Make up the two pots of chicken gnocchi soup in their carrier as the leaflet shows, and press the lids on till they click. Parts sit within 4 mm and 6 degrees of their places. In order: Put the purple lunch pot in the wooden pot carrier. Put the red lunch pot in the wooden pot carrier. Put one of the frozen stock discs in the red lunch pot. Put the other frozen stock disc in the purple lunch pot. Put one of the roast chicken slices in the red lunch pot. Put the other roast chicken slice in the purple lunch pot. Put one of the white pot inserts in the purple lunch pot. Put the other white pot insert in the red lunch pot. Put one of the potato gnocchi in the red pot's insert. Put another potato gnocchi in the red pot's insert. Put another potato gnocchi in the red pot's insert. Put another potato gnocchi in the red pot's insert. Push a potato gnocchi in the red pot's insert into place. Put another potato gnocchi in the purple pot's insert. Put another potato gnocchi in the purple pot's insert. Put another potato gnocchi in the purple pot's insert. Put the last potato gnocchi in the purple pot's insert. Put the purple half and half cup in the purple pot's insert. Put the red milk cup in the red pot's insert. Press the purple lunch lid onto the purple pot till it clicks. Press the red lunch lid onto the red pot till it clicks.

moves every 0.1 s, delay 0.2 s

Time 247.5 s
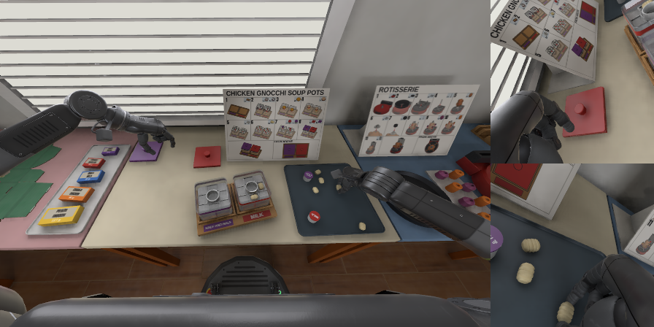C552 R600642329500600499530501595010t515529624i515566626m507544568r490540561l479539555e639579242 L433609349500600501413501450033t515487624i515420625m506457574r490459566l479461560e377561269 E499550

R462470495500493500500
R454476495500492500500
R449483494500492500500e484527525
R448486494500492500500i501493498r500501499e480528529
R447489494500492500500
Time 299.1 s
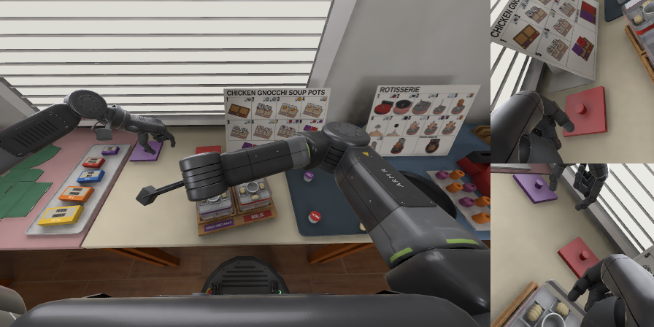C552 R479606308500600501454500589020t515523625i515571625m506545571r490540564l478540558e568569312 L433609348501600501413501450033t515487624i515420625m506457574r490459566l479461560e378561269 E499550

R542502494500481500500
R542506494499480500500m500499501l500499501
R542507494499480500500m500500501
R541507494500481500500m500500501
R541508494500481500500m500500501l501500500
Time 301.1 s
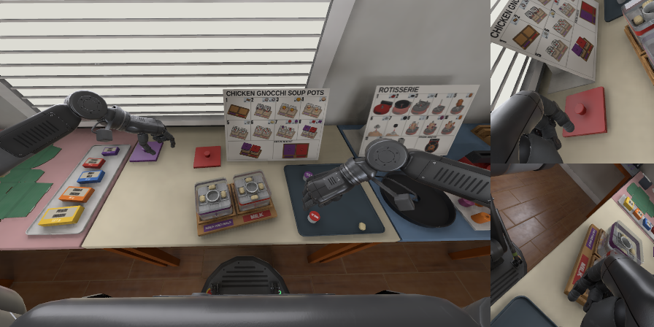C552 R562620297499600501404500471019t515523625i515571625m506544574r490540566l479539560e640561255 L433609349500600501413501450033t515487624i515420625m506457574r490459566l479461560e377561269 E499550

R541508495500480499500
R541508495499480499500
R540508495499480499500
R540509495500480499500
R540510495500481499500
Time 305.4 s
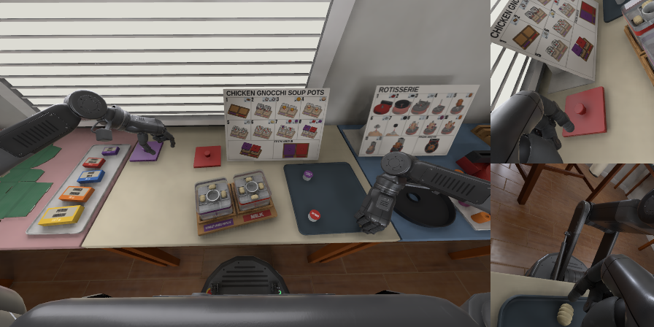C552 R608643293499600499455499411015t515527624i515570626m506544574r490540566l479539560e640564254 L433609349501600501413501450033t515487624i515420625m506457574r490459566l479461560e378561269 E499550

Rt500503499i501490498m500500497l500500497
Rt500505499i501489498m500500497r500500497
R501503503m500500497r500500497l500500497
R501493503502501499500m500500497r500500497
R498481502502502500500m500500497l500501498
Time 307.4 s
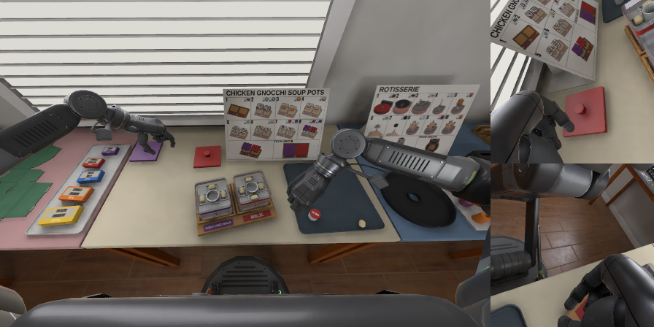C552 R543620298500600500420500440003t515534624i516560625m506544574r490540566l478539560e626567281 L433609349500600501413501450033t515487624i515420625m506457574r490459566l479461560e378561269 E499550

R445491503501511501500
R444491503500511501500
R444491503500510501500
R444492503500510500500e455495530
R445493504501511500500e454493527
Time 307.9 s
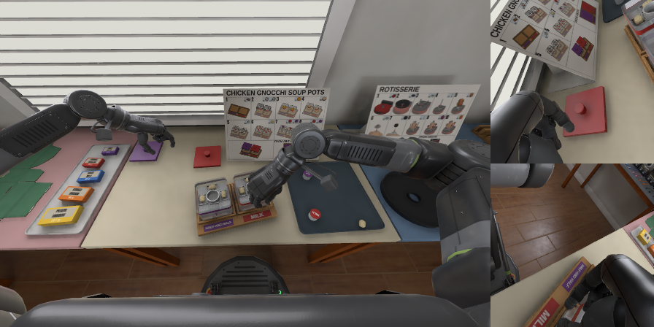C552 R514615300500600500410500457004t515533624i516560626m506544575r490540566l478539560e607568299 L433609349500600501413501450033t515487624i515420625m506457574r490459566l479461560e378561269 E499550

R446495504501511501500e454494523
R451499502501509501500
R462503502501508501500
R475508501501506501500
R489507501
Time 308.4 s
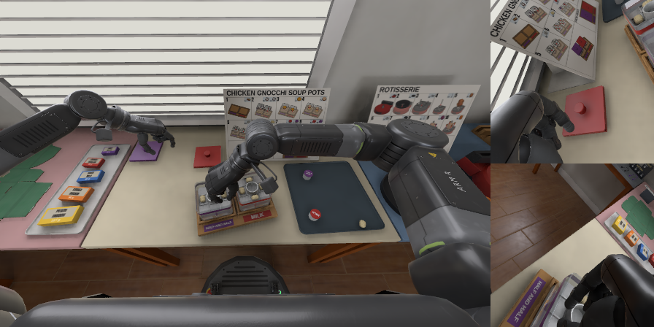C552 R487613302500600500404500473004t515533624i516560626m506544575r490540566l478539560e585566310 L433609348501600501413501450033t515487624i515420625m506457574r490459566l479461560e378561269 E499550

hold
hold
R501499499500501500500
hold
R501499499500500500500
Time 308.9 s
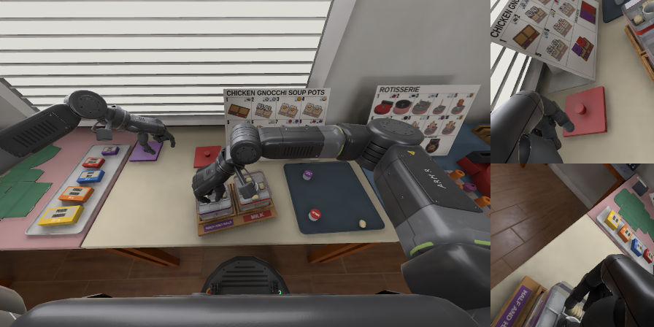C552 R482615302500600500403500477004t515533624i516560626m506544575r490540566l478539560e582567310 L433609348500600501413501450033t515487624i515420625m506457574r490459566l479461560e378561269 E499550

R509500499500498500500t500495500i499506500
R523502498500496500500t500490500i499511500
R538503497500494500500
R549504496500492500500
R555505496500491500500e546501479
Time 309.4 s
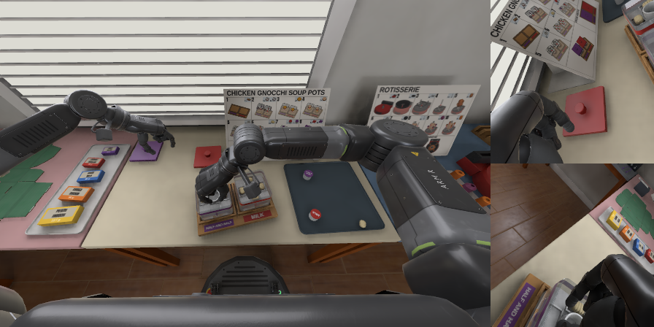C552 R488616302500600500403500474013t515527624i515567626m506544575r490540566l478539560e590568308 L433609348501600501414501450033t515487624i515420625m506457574r490459566l479461560e378561269 E499550

R557506496500490500500e546499475
R557505496500490500500
R557505496500490499500
R558506495499490499500
R558506496499490500500
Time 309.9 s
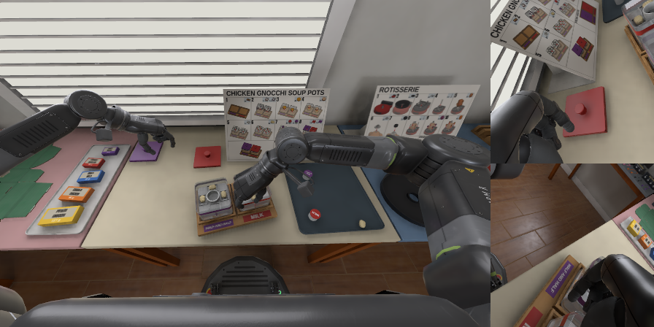C552 R515619300499600501409500459019t515523624i515571626m506544575r490540566l478539560e613569294 L433609349501600501413501450033t515487624i515420625m506457574r490459566l479461560e378561269 E499550

R558506496500490500500
R557505496500491499500e529492466
R558505496500490499500e526490466
R557505496499490499500e523490467
R557506496499490499500
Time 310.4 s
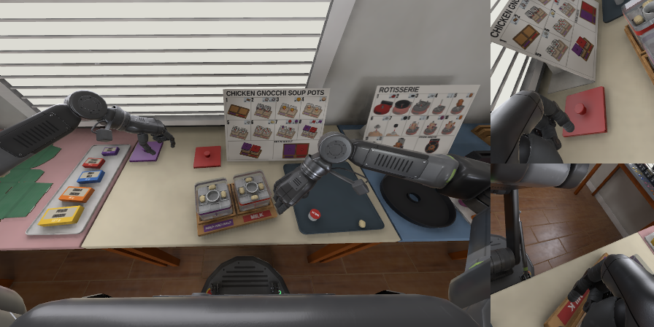C552 R544622298499600501417500444019t515523624i515571626m506544575r490540566l478539560e630566275 L433609349501600501413501450033t515487624i515420625m506457574r490459566l479461560e377561269 E499550

R557506497500490499500
R557505497500490499500
R558505496500491499500
R557506496500491499500
R558507497500490499500
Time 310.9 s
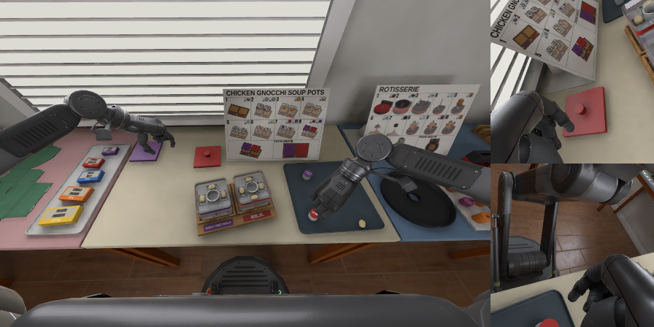C552 R573625296499600500429500430019t515523624i515571626m506544575r490540566l478539560e639562259 L433609349500600501413501450033t515487624i515420625m506457574r490459566l479461560e377561269 E499550

R555508497499490499500
R553510497499491499500
R544513497500492499500
R531515498500493499500
R518513499
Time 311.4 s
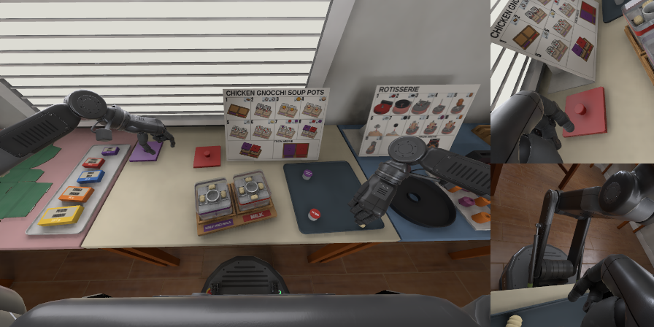C552 R602630295499600500441500419019t515523624i515571626m506544575r490540566l478539560e641560250 L433609349500600501413501450033t515487624i515420625m506457574r490459566l479461560e377561269 E499550

R507507500500498499500
hold
hold
hold
R498511500500499500500
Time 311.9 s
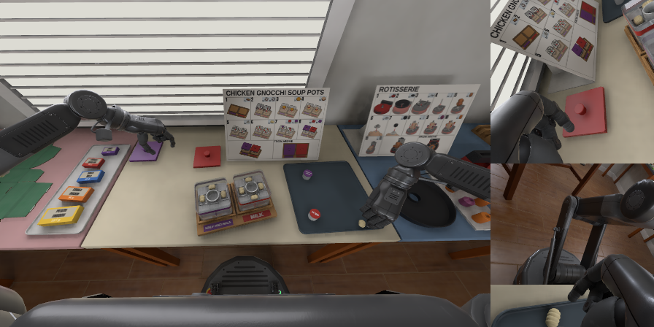C552 R608634294500600500445500416019t515523624i515571626m506544575r490540566l478539560e641561250 L433609349500600501413501450033t515487624i515420625m506457574r490459566l479461560e377561269 E499550

R497523499500497500500
R498526499e497505510
R499520499
R500510500
hold
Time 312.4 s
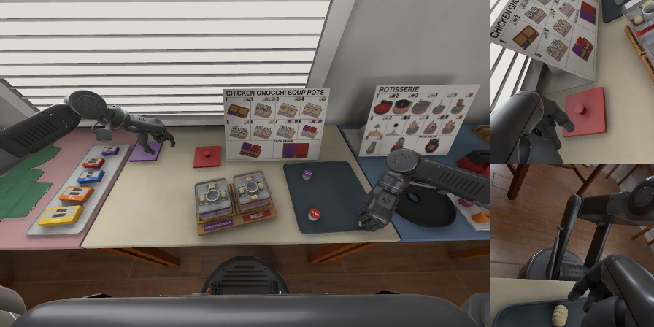C552 R608642294500600500448500415019t515523624i515571626m506544575r490540566l478539560e640563253 L433609349500600501413501450033t515487624i515420625m506457574r490459566l479461560e377561269 E499550

hold
hold
R501493500
R500481500
R500474500
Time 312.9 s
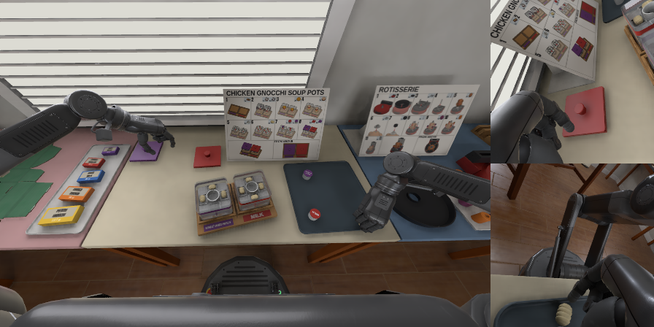C552 R608642294500600499448499415019t515523624i515571625m506544575r490540566l478539560e640563253 L433609349500600501413501450033t515487624i515420625m506457574r490459566l479461560e377561269 E499550

R500476499
R500485500
hold
hold
hold
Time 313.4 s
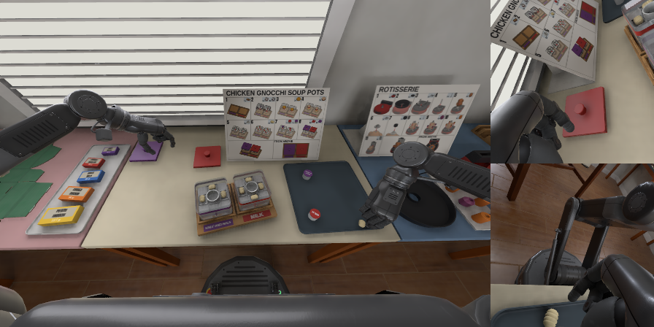C552 R608634294500600500447500415019t515523624i515571626m506544575r490540566l478539560e641560250 L433609349500600501413501450033t515487624i515420625m506457574r490459566l479461560e377561269 E499550

R499513499
R499525499
R500527499
R501521500
R500511499
hold
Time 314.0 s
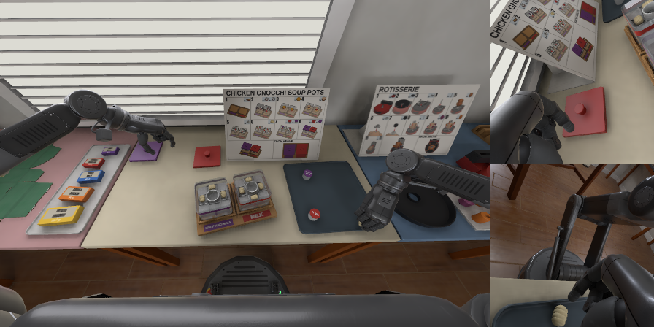C552 R608643294500600500448500415019t515523624i515571626m506544575r490540566l478539560e640563253 L433609349500600501413501450033t515487624i515420625m506457574r490459566l479461560e377561269 E499550

hold
hold
R501505501500496499500t500498500i500504501
R501504500501492499500
R500501499501493499500i500505501
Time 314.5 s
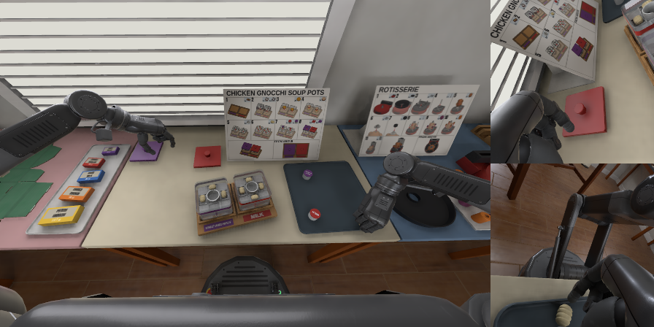C552 R608643294500600499448499415018t515523624i515569625m506544575r490540566l478539560e640564254 L433609349500600501413501450033t515487624i515420625m506457574r490459566l479461560e378561269 E499550

R500499499501496500500
R501499501
R502499504i500501500
R503498505i500499499
R503498506i500497499
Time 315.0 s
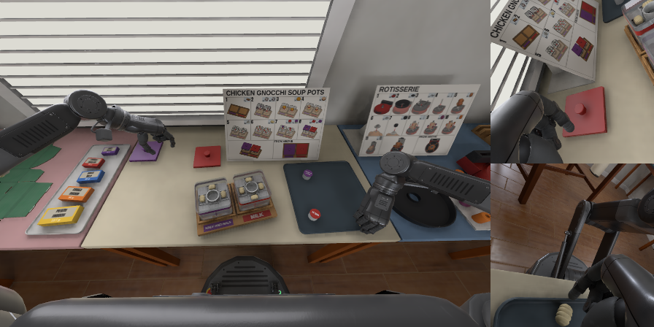C552 R607643294500600499455499411022t515521624i515574626m506544575r490540566l478539560e640564254 L433609349500600501413501450033t515487624i515420625m506457574r490459566l479461560e377561269 E499550

R502499506
R502500505i500499500
R502499503
R501499501
R499500498
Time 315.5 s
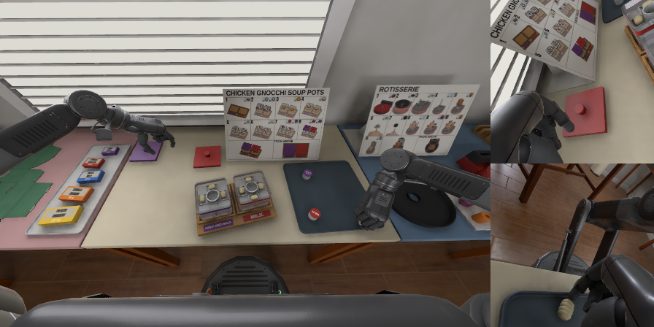C552 R609643297500600500455500411022t515521624i515573625m506544575r490540566l478539560e639565256 L433609349500600501413501450033t515487624i515420625m506457574r490459566l479461560e377561269 E499550

R498502497
R499503497
R499503499
R500503499
hold
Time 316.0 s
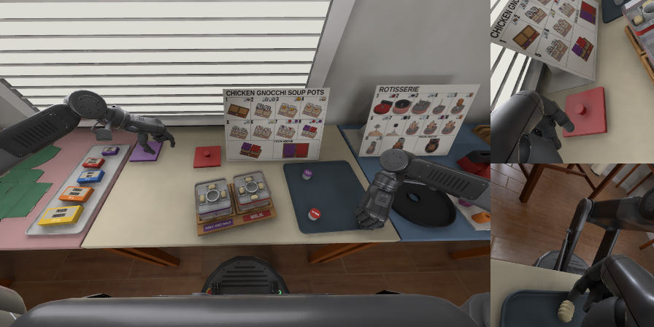C552 R609644297500600500455500411021t515521624i515571625m506544575r490540566l478539560e639565256 L433609349500600501413501450033t515487624i515420625m506457574r490459566l479461560e377561269 E499550

Ri499503501
hold
hold
Ri500503501
R500500499t500505500i500495500
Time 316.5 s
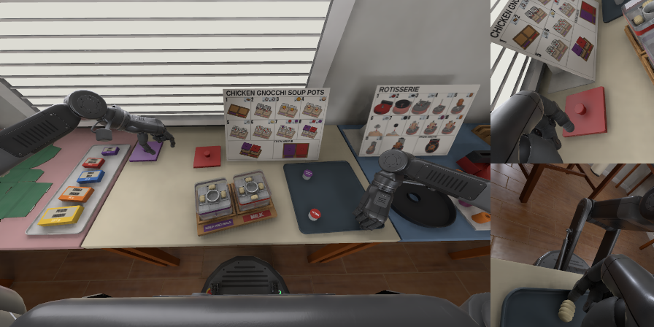C552 R609644297500600500455500411021t515521624i515571625m506544575r490540566l478539560e639565256 L433609349500600501413501450033t515487624i515420625m506457574r490459566l479461560e377561269 E499550

Rt500511500i501490500
Rt500511500i500494500
Rt500504500i501493500
Ri500496499m500500499l500500499
Rt501504499i501492498m500500497r500500497l501500498
Rt501505498l501500497
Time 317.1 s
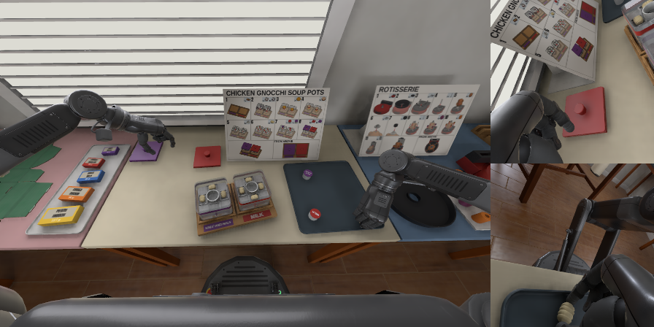C552 R609644296500600499455499411012t515528625i515566626m506544574r490540566l478539560e639565256 L433609349500600501413501450033t515487624i515420625m506457574r490459566l479461560e377561269 E499550

Rt501507498i501492498m500500497r500500497
R500494500500501499500m500500497r500500497l500500497
R498483500500502499500m500500497r500500497
R489472501500504500500m500500497r500500497l500501498
R476466501500507500500
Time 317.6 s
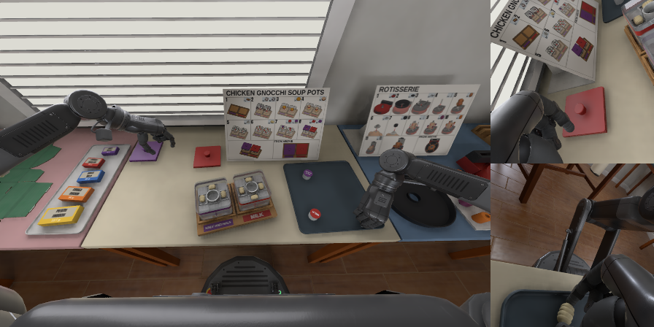C552 R608642296501600499454500411011t515528624i515564626m507544570r490540562l479539556e639564255 L433609349500600501413501450033t515487624i515420625m506457574r490459566l479461560e377561269 E499550

R463468502500509500500m500500497r500501498l500501499e500492503
R453475502500510500500
R446482502500510500500
R445488502500510500500
R444490503500510501500
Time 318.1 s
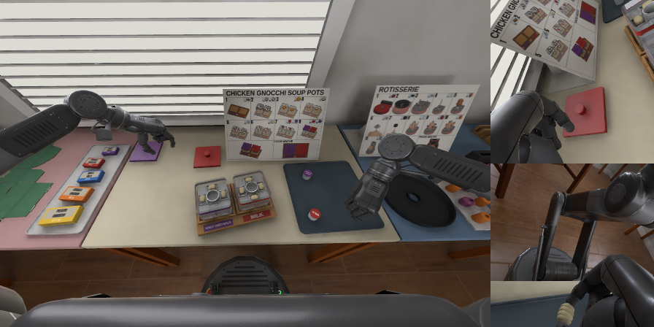C552 R589628298501600500441500419011t515528624i515564626m507544566r490541559l478540554e639562258 L433609349500600501413501450033t515487624i515420625m506457574r490459566l479461560e377561269 E499550

R443491502500511501500
R445492502500511501500e488504525
R445492502500510501500e485504528
R445492503501510501500e483505529
R443492503501510501500e480506531
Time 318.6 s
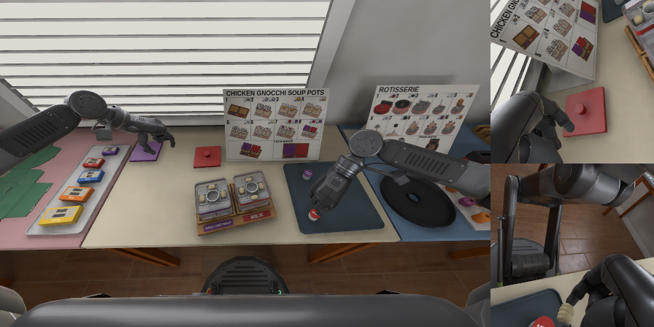C552 R560624299501600499427500431011t515528624i515564626m507544566r490541559l478540554e633565271 L433609349500600501413501450033t515487624i515420625m506457574r490459566l479461560e377561269 E499550

R444491502500510501500e477505532
R444491502500511500500e474504533
R444492502501511500500e471503533
R444492502501510501500e467501533
R445492502500510501500
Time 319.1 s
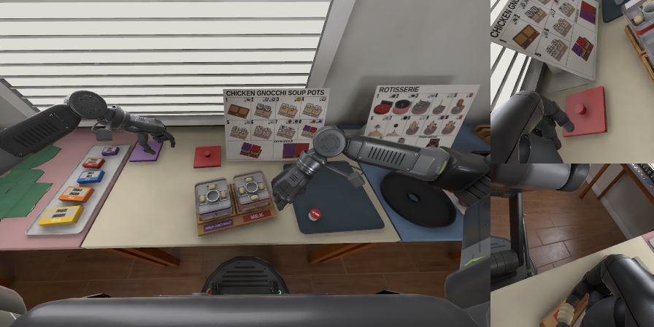C552 R531619301501600499416501446011t515528624i515564626m507544566r490541559l478540554e620567288 L433609349500600501413501450033t515487624i515420625m506457574r490459566l479461560e378561269 E499550

R445491503500510501500
R445492503501511501500
R444492503501511501500
R446494502501510500500e455495524
R448496502501510500500e456495520
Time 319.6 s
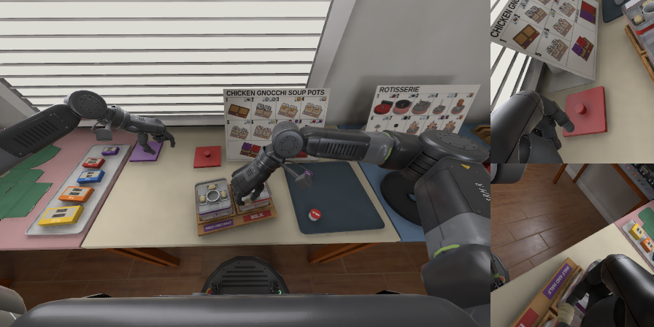C552 R502616302501600499407500462011t515528624i515564626m507544566r490541559l478540554e600567303 L433609349500600501413501450033t515487624i515420625m506457574r490459566l479461560e378561269 E499550

R456501502501509501500e461499514
R469507501501507501500e472503508
R482509501e483503505
R493505500501502501500e492503502
hold
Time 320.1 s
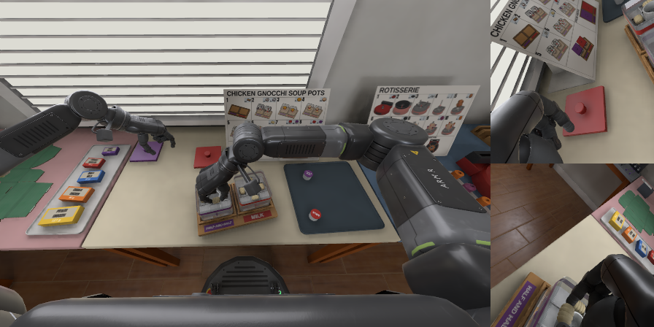C552 R482617303501600499403500474011t515528624i515564626m507544566r490541559l478540554e583566310 L433609348501600501414501450033t515487624i515420625m506457574r490459566l479461560e378561269 E499550

hold
hold
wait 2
R502499499
R503499499
hold
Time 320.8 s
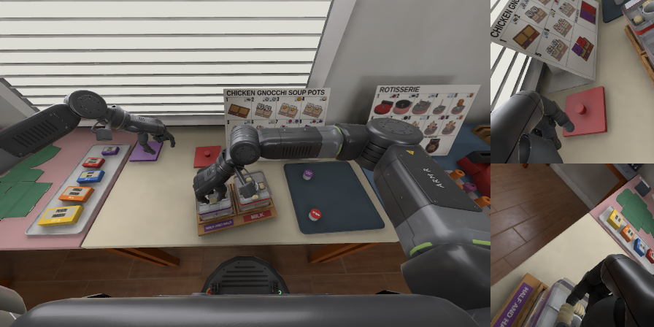C552 R482618303500600500403500475011t515528624i515564626m507544566r490541559l478540554e582567310 L433609348501600501413501450033t515487624i515420625m506457574r490459566l479461560e378561269 E499550

hold
hold
R499508499
R498517498500501500500
R498519498
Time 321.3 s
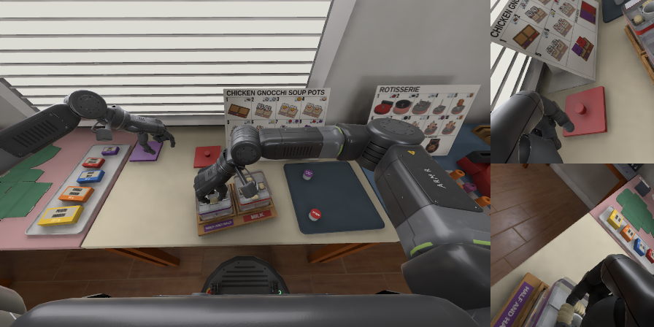C552 R482619303500600500403500475011t515528624i515564626m507544566r490541559l478540554e582568310 L433609348501600501413501450033t515487624i515420625m506457574r490459566l479461560e378561269 E499550

R500516499
R501512499
R501509499
R501504499
hold
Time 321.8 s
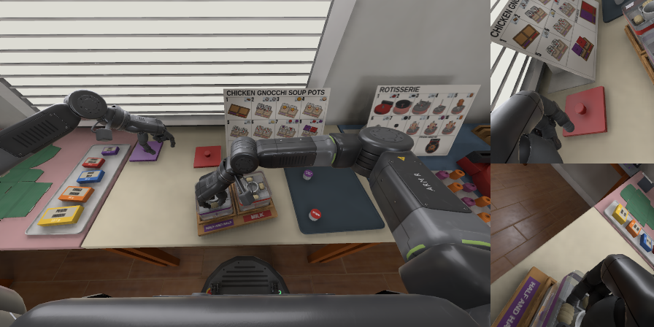C552 R481627303500600500403500476011t515528624i515564626m507544566r490541559l478540554e582572309 L433609348501600501413501450033t515487624i515420625m506457574r490459566l479461560e378561269 E499550

hold
Rt500503499i501497499
R501500499500501500500t500499500i500499500
Ri500501500
Rt500499500i499502500
Rt500499500i500503500
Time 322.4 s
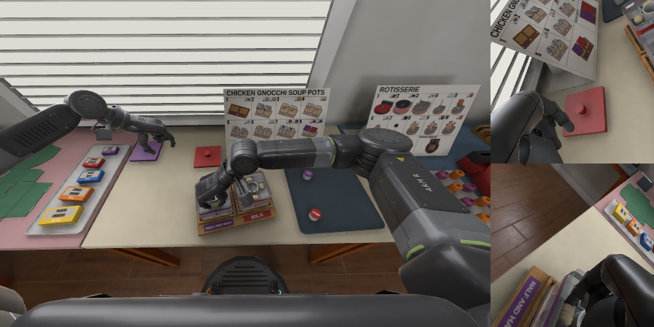C552 R481627303500600500403500477013t515526624i515564625m507544566r490541559l478540554e582573309 L433609348501600501413501450033t515487624i515420625m506457574r490459566l479461560e378561269 E499550

R501497499t500498500i500504500
R501485499t500496500i500507500m500500502r500500502l500500502
R502469500t500498500m500498504r500500503l500499504
R507456502500506500500i500503500m500500506r500500504e507472503
R515451505500514500500m499500506l501499503e516467500
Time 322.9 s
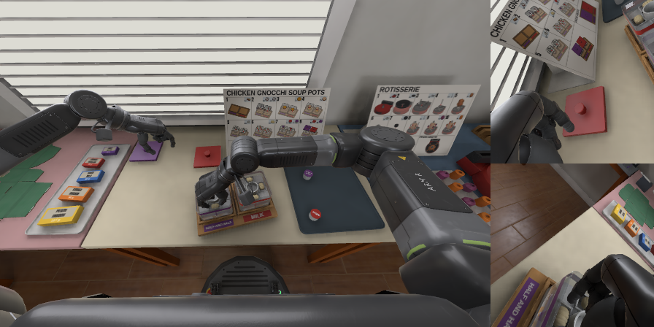C552 R482622303500600500403500477019t515523624i515571625m507543568r490541561l478540556e582570310 L433609348501600501413501450033t515487624i515420625m506457574r490459566l479461560e378561269 E499550

R530460511500518500500r500500502e531473493
R543477517500519500500i500499500r500500502e544485485
R551493521500519500500l500500501e549494479
R553504522500519500500r500500502e547498475
R552511521499518499500r500499501
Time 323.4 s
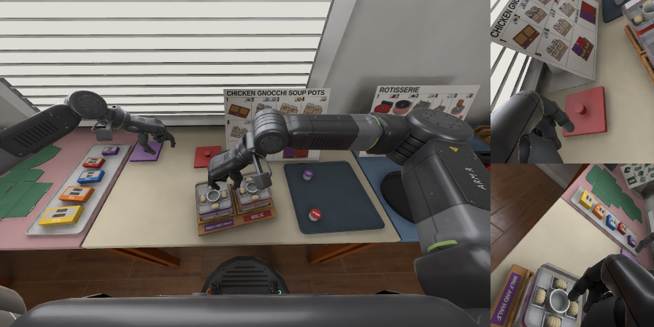C552 R498606310500600500400500507019t515523624i515571625m506543573r490541565l479539559e600559304 L433609349501600501413501450033t515487624i515420625m506457574r490459566l479461560e378561269 E499550

R552513520500518499500
R552515520500519500500
R552515520500519500500
R553514521500519500500
R553514521500519499500
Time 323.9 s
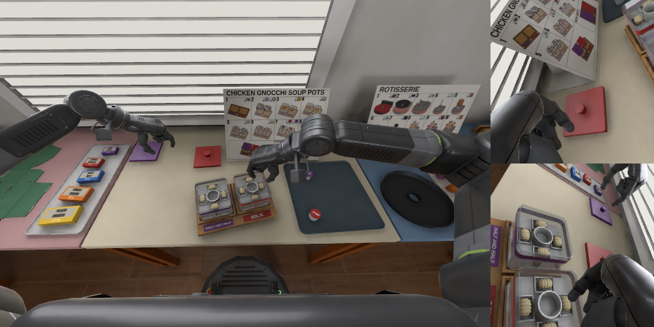C552 R524613321500600499408500539019t515523624i515571625m506543574r490540566l479539560e621561288 L433609349501600501413501450033t515487624i515420625m506457574r490459566l479461560e378561269 E499550

R552514521500518499500e524498469
R551514521500518499500
R552515522501519500500
R551516521501519500500
R550517520500518500500
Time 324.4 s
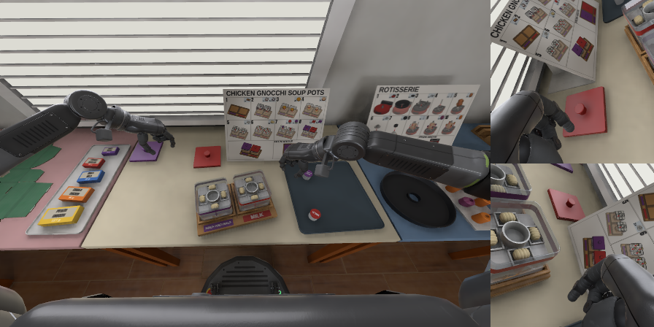C552 R551621332500600499426500567019t515523624i515571625m506543574r490540566l479539560e633562272 L433609349501600501413501450033t515487624i515420625m506457574r490459566l479461560e378561269 E499550

R545518517500517499500
R534519513500514499500
R521518508501510500500
R510511504501506500500
hold
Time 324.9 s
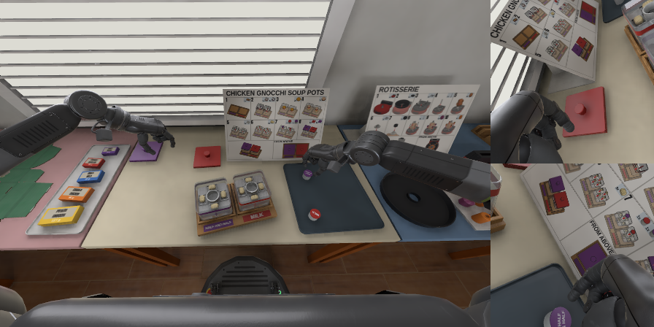C552 R571631340500600499447500585019t515523624i515571625m506543574r490540566l479539560e636564265 L433609349500600501413501450033t515487624i515420625m506457574r490459566l479461560e377561269 E499550

hold
hold
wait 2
R499499499
hold
hold
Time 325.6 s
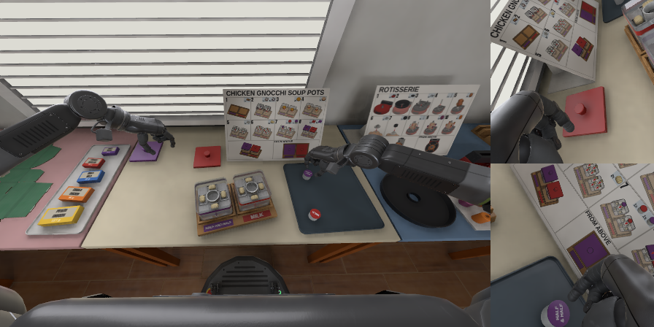C552 R571632341500600500449500586019t515523624i515571625m506543574r490540566l479539560e636564265 L433609349500600501413501450033t515487624i515420625m506457574r490459566l479461560e377561269 E499550

hold
R500510504t501494500i500505500
R500519508t501491500i500508500
R500517506t500492500
R500507503500499500500
R500506500
